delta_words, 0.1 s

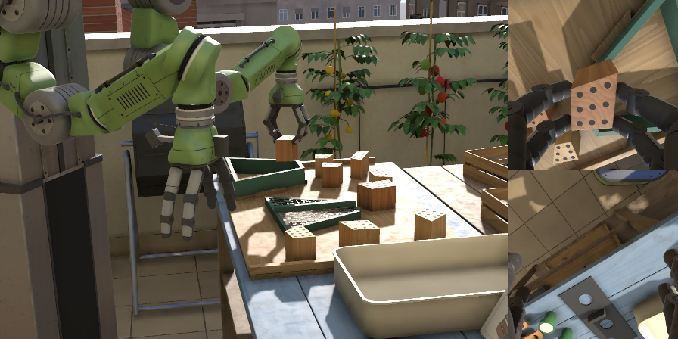R -98 384 1110, 0 100 0, 42 0 91, 126, tips 18 -74 147, 18 74 147, -18 74 147, -18 -74 147. L 75 455 1942, 0 100 0, -93 0 38, 35, tips 18 25 146, 18 -26 147, -18 -26 146, -18 25 146. Base. Camera 613, -1 27 96, 100 3 0

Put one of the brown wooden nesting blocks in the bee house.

R right 0 tipaway 0 L left 14 away 16 ccw 19 close 15t500483494i500526491m500525491r500475491 B500500500
